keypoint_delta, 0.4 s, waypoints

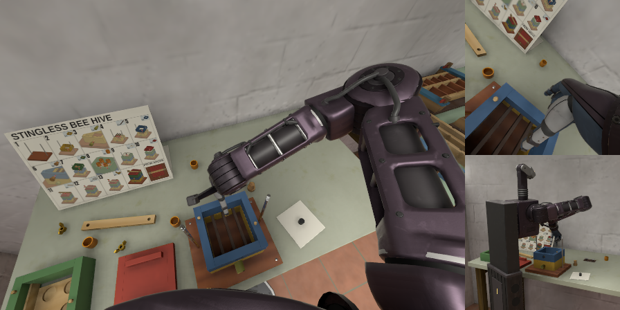R -34 478 210, 9 96 -25, -33 27 90, 61, tips 12 -10 103, 13 89 104, 5 37 63, -8 34 55, -18 33 50. Base. Camera 643, 0 80 60, 100 0 0

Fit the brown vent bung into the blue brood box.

R500470500490509527510493474t500520501i500478501m500500500l501500499 B500500500
